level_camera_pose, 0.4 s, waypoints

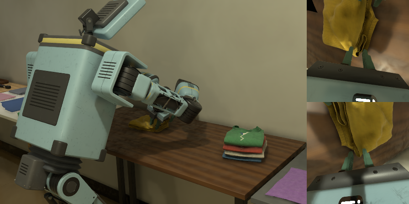R 58 582 1852, -38 88 30, -66 -48 57, 28. L -21 584 1750, -22 86 46, 69 47 -55, 28. Base. Camera 1408, -1 26 97, 100 5 0
R514645713462588530434452557028 L495646687478586546569547445028 B500500500

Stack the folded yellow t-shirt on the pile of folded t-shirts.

R515642712472594518429467562036 L497643687490592537573532440035
